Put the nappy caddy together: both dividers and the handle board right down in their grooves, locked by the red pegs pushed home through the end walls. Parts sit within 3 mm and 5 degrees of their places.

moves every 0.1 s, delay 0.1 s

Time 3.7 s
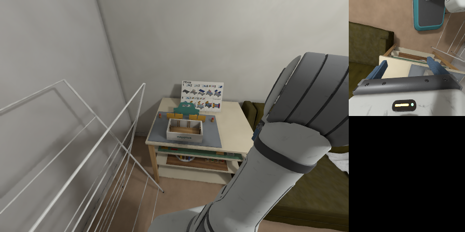C538 R605612349500600500402500482110e546521285

hold
B502500498
B508500491
B517500481
B525499468
R501501501 B533499457
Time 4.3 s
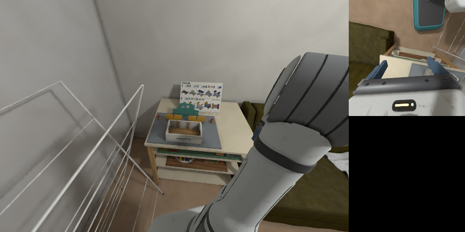C538 R605612349499600500402500482110e546521284

B540498447
B545498439
B548497433
B551496426
B552495423
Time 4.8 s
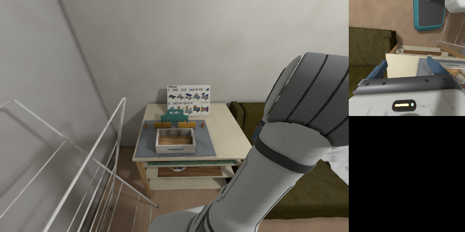C538 R606612348500600500402500482110e546521283

B551495426
B548494429
B544493435
B538492445
B531492458
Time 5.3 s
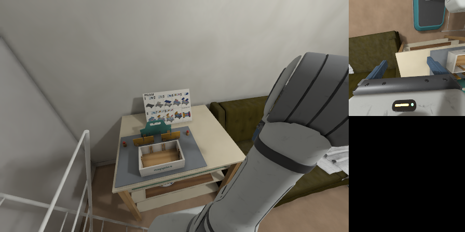C538 R605612348499600500402499482110e546521283

B524490477
B516489492
R499500500 B507489502
hold
hold
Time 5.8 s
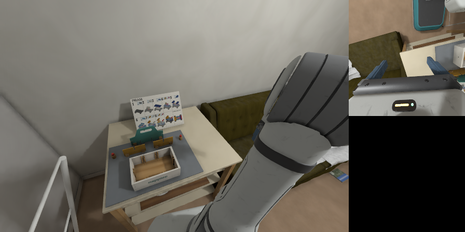C538 R605612348499600500402499482110e546521285

hold
hold
R490504505500496500460 B500500500
R479509510500491500460
R465515516500486500460
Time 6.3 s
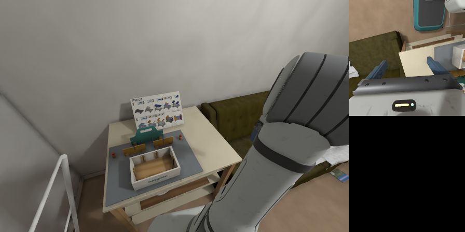C538 R602614350499600500402499478110e545521285

R455519522500482500460
R450521525500479500460
R448522525500479500460
R447522525500478501460
R447522525501478501462
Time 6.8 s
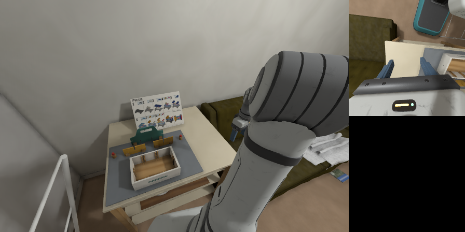C538 R578624361500600499416500446068e541521288

R448523525501479501500
R447523525500479500500
R447523526500478500500
R447522526501478501500
R447522525501478501500
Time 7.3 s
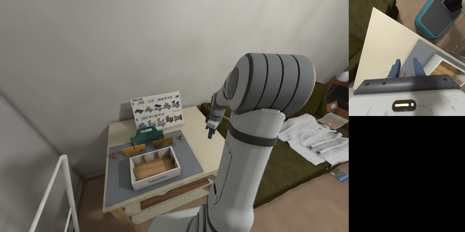C538 R550636374500600499444500417034e537523299

R447523525500478501500
R447523525500479500500
R448523526500479500500
R447522525501478501500
R447523526501478501500
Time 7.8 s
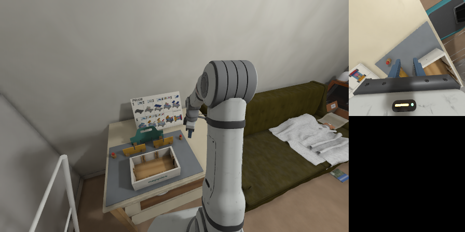C538 R522648388501600499481499402034e528529315

R447522526500478501500
R447523525500479500500
R448523525500479500500
R450522524501479501500
R457522521501484501500
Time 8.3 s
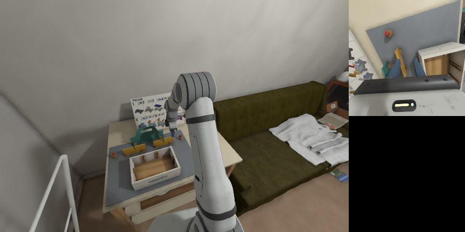C538 R491661402500600499524499403034e512544333

R467520516500489501500
R480515510
R491509505501498500500
R497504502
R499501500
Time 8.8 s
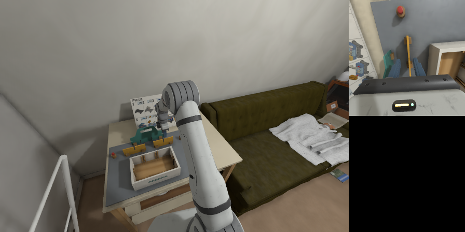C538 R481668407500600500534500406034e506551338

hold
hold
hold
R502509498500500501490
R504519496
R504527496499501500500
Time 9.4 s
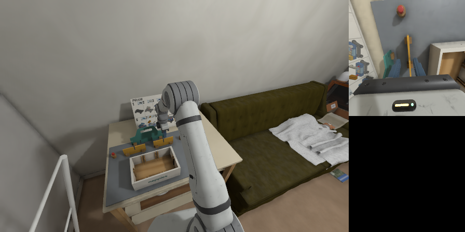C538 R481670406500600500534500406034e505552339

R503528497
R502525498
R501517499
R500509500
hold
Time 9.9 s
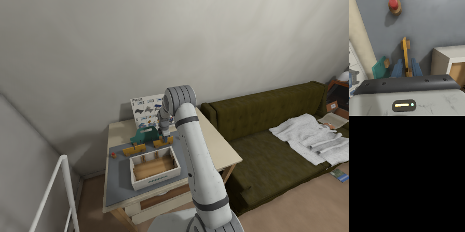C538 R483683405500600499533499406024e504558344

hold
R500499499500500500476
hold
R500500500
hold
hold
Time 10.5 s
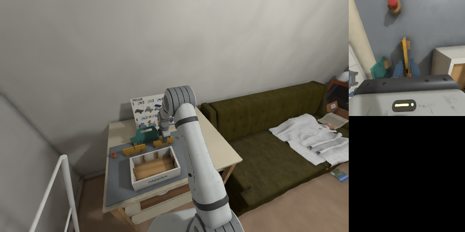C538 R483683405500600499533500406014e504558344

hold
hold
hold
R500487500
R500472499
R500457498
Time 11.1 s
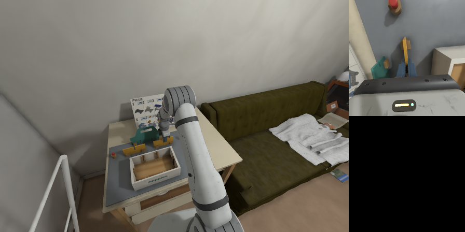C538 R483682405500600499533499406005e505557343

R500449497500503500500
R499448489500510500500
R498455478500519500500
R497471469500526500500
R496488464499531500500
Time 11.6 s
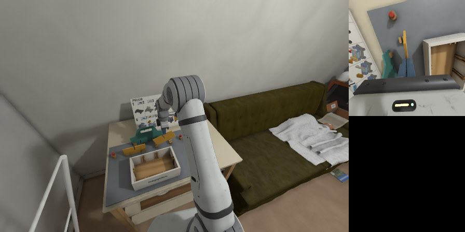C538 R482657400500600500519500402000e508543330

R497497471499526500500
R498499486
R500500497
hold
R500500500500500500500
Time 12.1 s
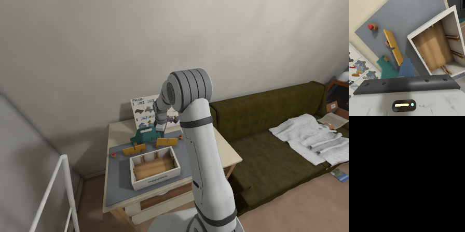C538 R481654389500600500486500401000e509537322

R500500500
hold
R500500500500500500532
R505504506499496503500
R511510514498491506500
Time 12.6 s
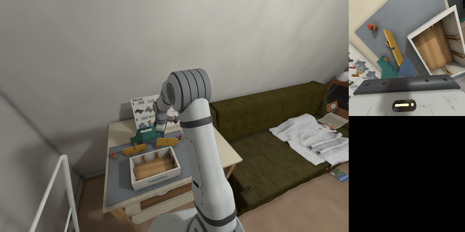C538 R481654389499600500486499401000e509537323

R520519525497487509500
R525524531496484510500
R523524528496485510500
R516521519497488508500
R507516509499493505500
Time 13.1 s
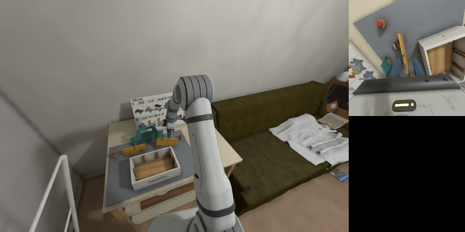C538 R491664401485599492509493401032e515546336

R501511502
R499505500
hold
hold
R499508499500500500492
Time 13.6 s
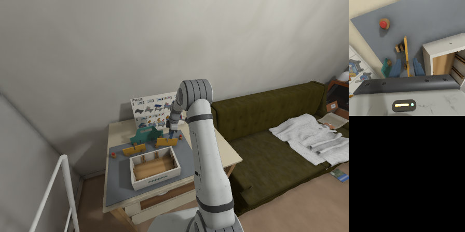C538 R492669403481598490515493401032e517550341

R497515498
R496518498
R497516498
R498513498
R498511498
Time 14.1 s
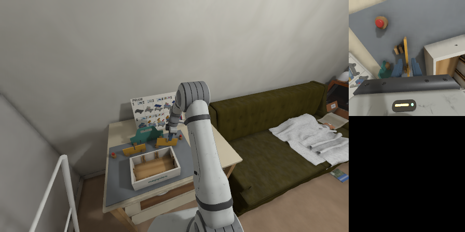C538 R491676403481598490515492401024e515554344

R498509498
R498508499
R499505500
hold
hold
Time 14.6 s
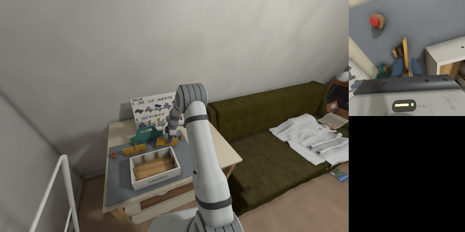C538 R490681402481598490515493401024e514556345

R500500499500500500476
hold
hold
hold
hold
hold
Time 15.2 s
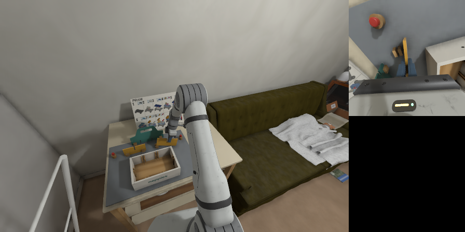C538 R490681402481598490515493401006e514556345

hold
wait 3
R500487500
R500474500
R500463498500502499500
R499458495500505499500
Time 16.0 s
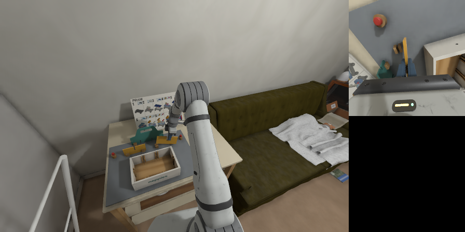C538 R490674402482598490515493401005e515553343

R496453487499514498500
R494452477499523496500
R491462466499529495500
R489475459499532495500
R488488455498533495500
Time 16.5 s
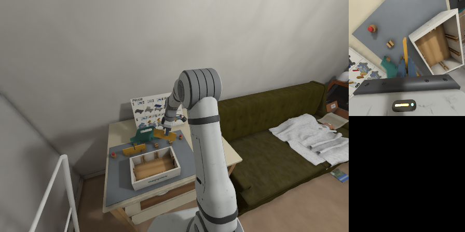C538 R487652391485599495478492403005e515537326

R488496452498533495500
R487500451498533495500
R487502452499533495500
R488505455499533495500
R490509460498533495500
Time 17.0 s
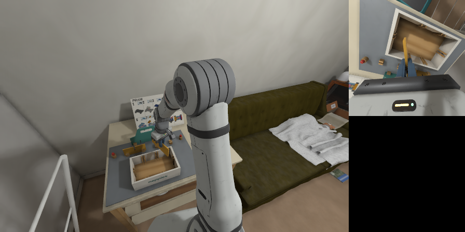C538 R481651365494600500425495434005e513527307

R493514469498528496500
R495517479499521497500
R497515489499512498500
R499511497
R500506500500501500500
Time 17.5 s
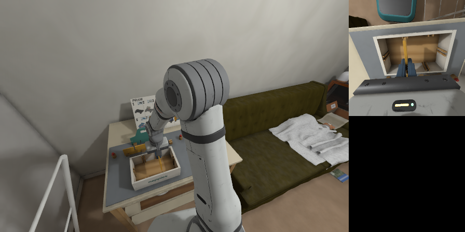C538 R478658353500600499406500466005e509527303

hold
hold
R501504500
R502510501
R501513501
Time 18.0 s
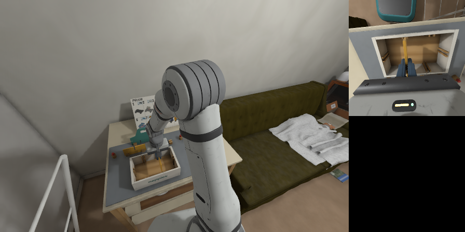C538 R478661353500600500406500467005e508528306

R500513500
R500516500
R500520500
R500525500
R500527500
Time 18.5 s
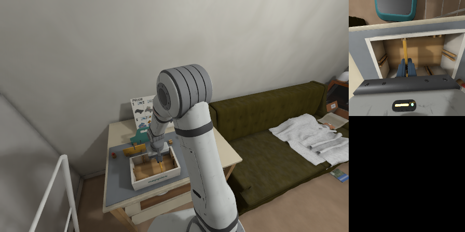C538 R478669353500600500406500467005e505531311

R500527500
R500524500
R500518500
R500511500
hold
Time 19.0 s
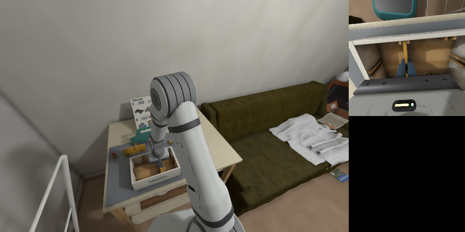C538 R478682353500600500406500467005e499538320

R500502499
hold
hold
R500501499500500500511
hold
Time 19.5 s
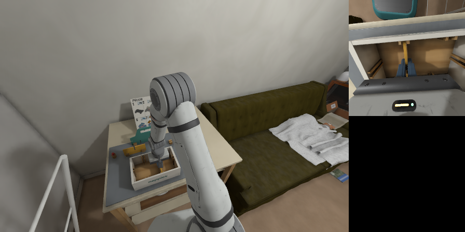C538 R478682353500600500406500467005e498539320

hold
R500499500
hold
hold
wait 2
R500488500
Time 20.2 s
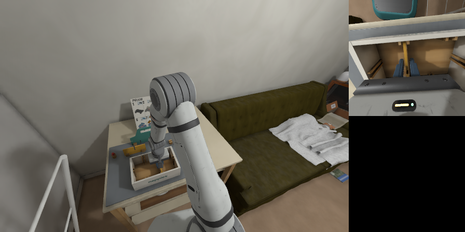C538 R478682353500600500406500467016e498539320

R500476501500499500518
R497463503500495500500
R491458507500490500500
R482469513500481500500
R475486519500474500500
